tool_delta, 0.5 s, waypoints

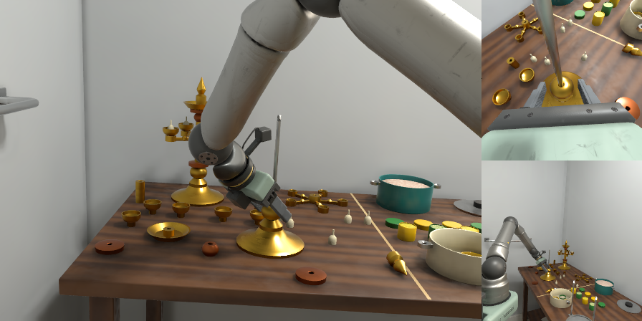R 80 301 872, 55 68 48, 65 0 -76, 64. Base. Camera 376, 1 23 97, 100 -5 0

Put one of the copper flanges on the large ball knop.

R487511460502500498500 B500500500
